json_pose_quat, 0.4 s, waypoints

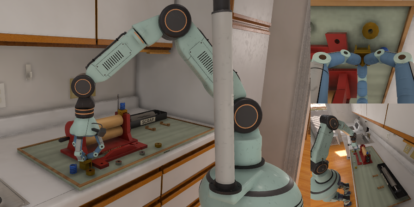R 340 373 48, -1 0 -100, 49 87 0, 7, tips 0 -12 131, 11 6 131, -10 6 131. Base. Camera -379 868 426, 63 -75 -21, -76 -65 4
{"arm": {"position": [0.340, 0.373, 0.048], "rotation": [0.002, -0.252, -0.968, 0.002], "gripper": 0.007, "thumb": [0.000, -0.012, 0.131], "index": [0.011, 0.006, 0.131], "middle": [-0.010, 0.006, 0.131]}, "base": [0.000, 0.000, 0.000]}

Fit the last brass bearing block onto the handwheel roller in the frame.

{"arm": {"position": [0.340, 0.373, 0.060], "rotation": [0.003, -0.252, -0.968, 0.002], "gripper": 0.000, "thumb": [0.000, -0.004, 0.126], "index": [-0.002, -0.001, 0.122], "middle": [0.001, 0.000, 0.123]}}
